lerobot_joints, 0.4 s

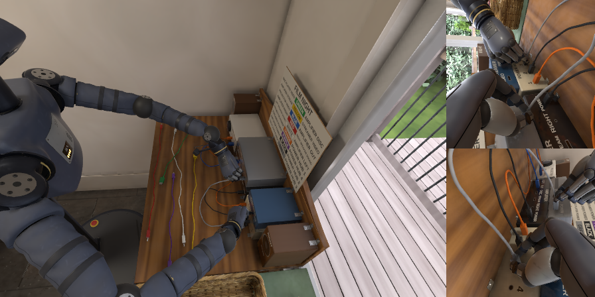R joints 59 57 -83 78 122 -19 -103, 643 -308 45, 64 -9 -76, 22 97 8, 0, tips 16 36 123, 17 57 126, 6 45 63, -10 43 56, -22 42 51. L joints 67 -1 -73 49 86 -38 -86, 675 -147 109, 63 -19 -75, 28 96 0, 0, tips 20 -36 124, 18 -50 124, 7 -45 63, -10 -43 56, -22 -42 51. Torso joints 707. Base. Camera 362 -593 870, 30 60 -74, 93 -36 9
{"right_j1.pos": 59.3, "right_j2.pos": 56.6, "right_j3.pos": -82.8, "right_j4.pos": 77.7, "right_j5.pos": 121.5, "right_j6.pos": -19.4, "right_j7.pos": -102.6, "right_grip.pos": 0, "right_thumb_x.pos": 16.4, "right_thumb_y.pos": 36.0, "right_thumb_z.pos": 123.4, "right_index_x.pos": 16.6, "right_index_y.pos": 56.9, "right_index_z.pos": 125.7, "right_middle_x.pos": 6.1, "right_middle_y.pos": 44.8, "right_middle_z.pos": 62.8, "right_ring_x.pos": -10.0, "right_ring_y.pos": 43.2, "right_ring_z.pos": 56.1, "right_little_x.pos": -21.9, "right_little_y.pos": 42.0, "right_little_z.pos": 50.9, "left_j1.pos": 67.1, "left_j2.pos": -1.2, "left_j3.pos": -72.7, "left_j4.pos": 48.5, "left_j5.pos": 85.9, "left_j6.pos": -38.4, "left_j7.pos": -86.0, "left_grip.pos": 0, "left_thumb_x.pos": 19.6, "left_thumb_y.pos": -35.9, "left_thumb_z.pos": 124.0, "left_index_x.pos": 17.8, "left_index_y.pos": -50.1, "left_index_z.pos": 123.7, "left_middle_x.pos": 6.7, "left_middle_y.pos": -44.7, "left_middle_z.pos": 63.3, "left_ring_x.pos": -9.7, "left_ring_y.pos": -43.3, "left_ring_z.pos": 56.0, "left_little_x.pos": -22.1, "left_little_y.pos": -42.2, "left_little_z.pos": 50.9, "t1.pos": 707.0, "forward.pos": 0.0, "left.pos": 0.0, "turn_left.pos": 0.0}

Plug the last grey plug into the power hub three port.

{"right_j1.pos": 59.4, "right_j2.pos": 56.5, "right_j3.pos": -82.4, "right_j4.pos": 77.0, "right_j5.pos": 121.6, "right_j6.pos": -19.6, "right_j7.pos": -102.9, "right_grip.pos": 0, "right_thumb_x.pos": 16.5, "right_thumb_y.pos": 34.2, "right_thumb_z.pos": 123.5, "right_index_x.pos": 16.8, "right_index_y.pos": 58.6, "right_index_z.pos": 125.8, "right_middle_x.pos": 6.1, "right_middle_y.pos": 44.9, "right_middle_z.pos": 62.7, "right_ring_x.pos": -10.1, "right_ring_y.pos": 43.4, "right_ring_z.pos": 56.0, "right_little_x.pos": -21.5, "right_little_y.pos": 41.9, "right_little_z.pos": 50.9, "left_j1.pos": 67.6, "left_j2.pos": -0.7, "left_j3.pos": -75.8, "left_j4.pos": 49.0, "left_j5.pos": 86.0, "left_j6.pos": -35.2, "left_j7.pos": -84.3, "left_grip.pos": 3, "left_thumb_x.pos": 15.1, "left_thumb_y.pos": -31.0, "left_thumb_z.pos": 124.3, "left_index_x.pos": 15.9, "left_index_y.pos": -62.5, "left_index_z.pos": 125.0, "left_middle_x.pos": 6.8, "left_middle_y.pos": -43.7, "left_middle_z.pos": 69.7, "left_ring_x.pos": -9.7, "left_ring_y.pos": -41.6, "left_ring_z.pos": 61.6, "left_little_x.pos": -21.0, "left_little_y.pos": -40.0, "left_little_z.pos": 55.5, "t1.pos": 705.7, "forward.pos": 0.1, "left.pos": 0.0, "turn_left.pos": 0.0}
